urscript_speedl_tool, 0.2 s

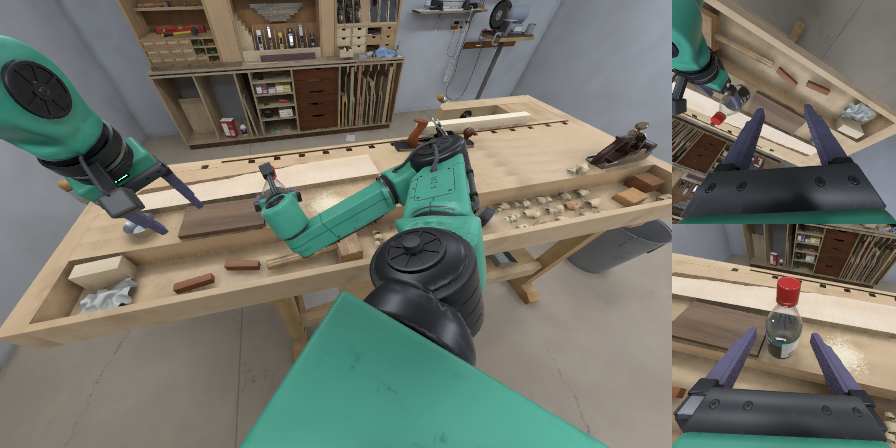R -167 419 467, -32 50 81, 93 0 36, 80. L -272 282 264, -3 95 30, -68 20 -70, 58. Camera 1483, 0 76 65, 100 0 0

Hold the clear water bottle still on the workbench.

speedl(in_tool([-0.030, 0.002, 0.103, 0.00, 0.00, 0.00]), a=5) # right
rq_move(0) # right
speedl(in_tool([0.000, 0.000, 0.000, 0.00, 0.00, 0.00]), a=5) # left
rq_move(70) # left
